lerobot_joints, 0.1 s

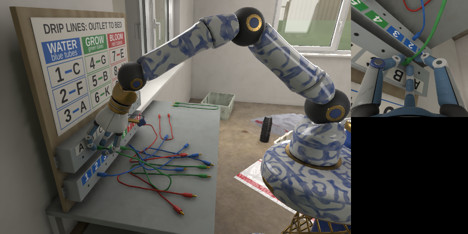R joints 17 45 21 76 -37 39 -58, 727 -88 172, 45 -17 -88, 24 97 -7, 23, tips 0 -20 146, 18 10 147, -14 10 146. Torso joints 513. Base. Camera 608 530 529, -16 -90 -40, -98 18 0
{"j1.pos": 17.4, "j2.pos": 44.5, "j3.pos": 21.3, "j4.pos": 75.6, "j5.pos": -36.9, "j6.pos": 38.9, "j7.pos": -58.1, "grip.pos": 16, "thumb_x.pos": 0.0, "thumb_y.pos": -20.0, "thumb_z.pos": 146.4, "index_x.pos": 18.3, "index_y.pos": 10.0, "index_z.pos": 146.9, "middle_x.pos": -14.4, "middle_y.pos": 9.7, "middle_z.pos": 145.8, "t1.pos": 512.6, "forward.pos": 0.0, "left.pos": 0.0, "turn_left.pos": 0.0}

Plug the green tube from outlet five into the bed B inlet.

{"j1.pos": 17.4, "j2.pos": 44.6, "j3.pos": 21.3, "j4.pos": 75.4, "j5.pos": -36.9, "j6.pos": 39.0, "j7.pos": -58.1, "grip.pos": 18, "thumb_x.pos": 0.0, "thumb_y.pos": -21.0, "thumb_z.pos": 146.4, "index_x.pos": 17.9, "index_y.pos": 10.7, "index_z.pos": 146.8, "middle_x.pos": -21.0, "middle_y.pos": 10.7, "middle_z.pos": 147.4, "t1.pos": 512.6, "forward.pos": 0.0, "left.pos": 0.0, "turn_left.pos": 0.0}
